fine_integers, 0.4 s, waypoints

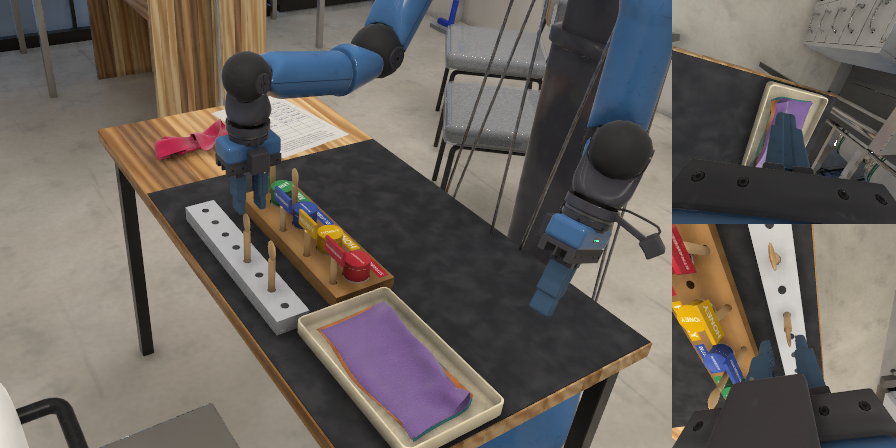R 604 -85 151, 0 0 -100, 100 -5 0, 27. L 412 384 188, 40 6 -91, 90 12 41, 0. Base. Camera 1084 809 790, -50 -67 -56, -82 57 6
60385,-8484,15090,-22698,-21665,14,2702,41184,38395,18810,18638,21304,4565,0,0,0,0

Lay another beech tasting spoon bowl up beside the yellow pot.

60914,-8418,15001,-22709,-21690,-37,2702,41172,38388,18820,18640,21305,4564,0,-9,14,3
